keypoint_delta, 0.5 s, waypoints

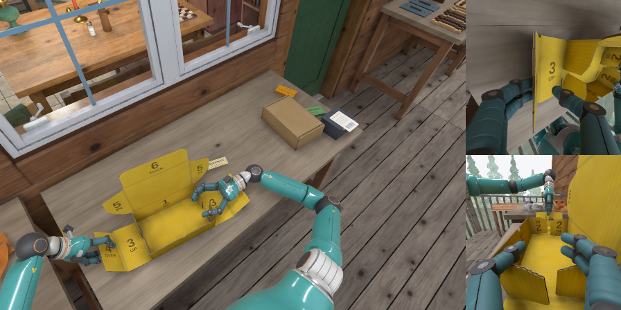R -77 916 490, -83 8 -55, -55 -7 83, 55, tips 0 -37 146, 12 35 146, -12 35 146. L -367 933 330, 47 84 27, 72 -54 43, 27, tips 0 22 145, 12 -22 147, -12 -22 147. Base. Camera 1006, 3 79 62, 100 -4 0

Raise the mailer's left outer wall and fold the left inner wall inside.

R500512500503499496498496503t500497499i500500500m500499500 L540485525478522486480508487i500501500m500500500 B500500500
